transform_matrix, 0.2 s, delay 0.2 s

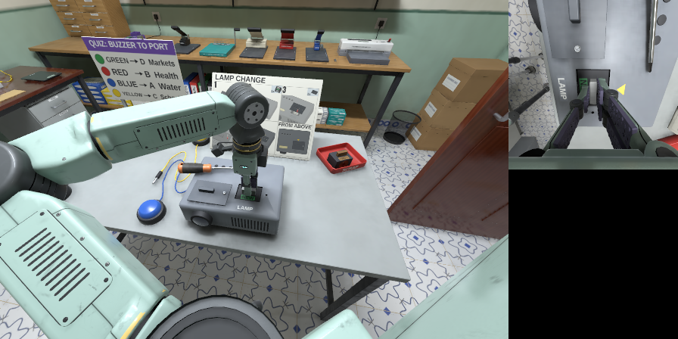R 553 -184 114, 0 0 -100, 80 -60 0, 12. Base. Head -27 45. Camera 229 -37 540, 63 -32 -71, -45 -89 0
matrix: 0.596 0.803 0.000 0.553 0.803 -0.596 0.001 -0.184 0.001 -0.001 -1.000 0.114; gripper: 0.012
base: 0.000 0.000 0.000
head: -0.470 0.784

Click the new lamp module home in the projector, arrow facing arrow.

matrix: 0.596 0.803 0.000 0.553 0.803 -0.596 -0.001 -0.184 -0.001 0.001 -1.000 0.089; gripper: 0.000
